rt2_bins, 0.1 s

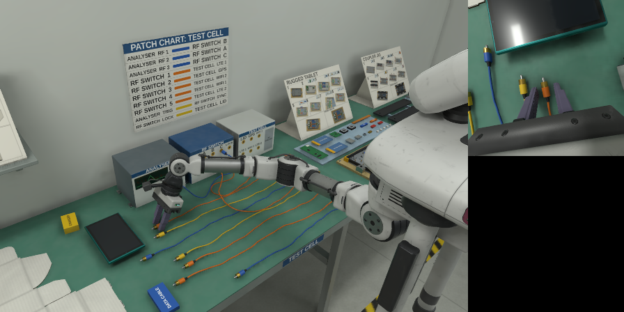R 815 358 815, 0 42 -91, 100 0 0, 31. Base. Camera -65 755 1666, 66 -54 -52, -62 -78 2

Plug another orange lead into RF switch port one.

0 128 128 127 128 128 128 255 128 128 128
